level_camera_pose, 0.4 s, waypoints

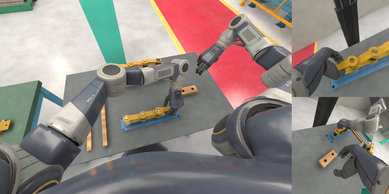R 336 483 432, 0 100 0, -83 1 -56, 48, tips 15 15 125, 24 78 125, 6 79 125, -10 40 66, -22 39 60. L 113 560 218, -25 97 -8, -24 2 97, 22, tips 15 -27 124, 24 -64 126, 6 -64 125, -10 -43 56, -22 -42 51. Base. Head -9 62. Camera 660, 0 89 47, 100 0 0
R584621358500600500417501444048t500500500i500500500m500500500r500500500l500500500 L528640305475597492476502597022t500500500i500500500m500500500r500500500l500500500 B500500500 E500500

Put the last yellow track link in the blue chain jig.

L528641305475596492473501596007t503476492i498513496m499512495r500501500l501500500
